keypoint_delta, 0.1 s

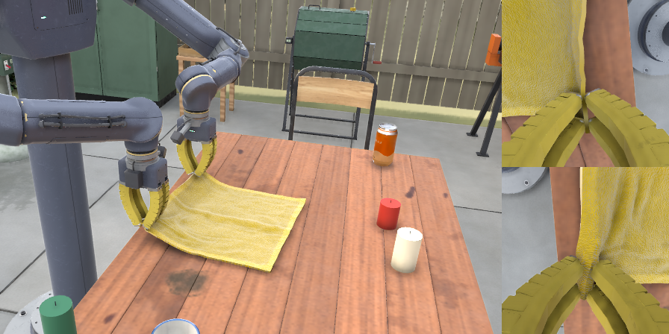R -208 586 911, 0 100 0, 95 0 -32, 2. L -122 586 1170, 0 100 0, -95 0 32, 2. Camera 1370, 2 44 90, 100 -4 0

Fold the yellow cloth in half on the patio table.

R503496499504500499495500502 L503496499504500498496500501
